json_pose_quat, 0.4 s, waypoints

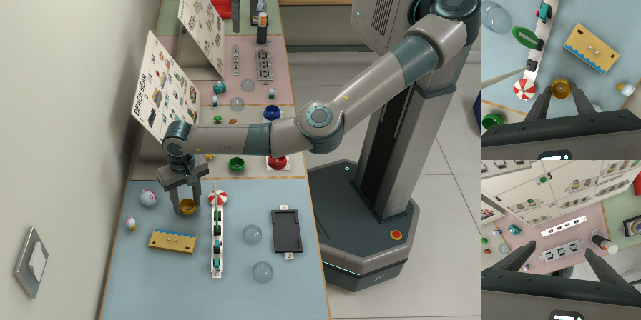R 352 -439 186, 0 1 -100, -75 -66 -1, 128. L 769 191 24, 0 0 -100, 98 18 0, 51. Base. Camera 928 1011 1061, -25 -65 -72, -93 36 1
{"right": {"position": [0.352, -0.439, 0.186], "rotation": [0.003, -0.912, 0.410, 0.000], "gripper": 0.128}, "left": {"position": [0.769, 0.191, 0.024], "rotation": [0.000, 0.642, 0.767, 0.000], "gripper": 0.051}, "base": [0.000, 0.000, 0.000]}

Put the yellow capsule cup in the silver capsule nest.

{"left": {"position": [0.763, 0.188, 0.085], "rotation": [0.000, 0.645, 0.764, 0.001], "gripper": 0.048}}
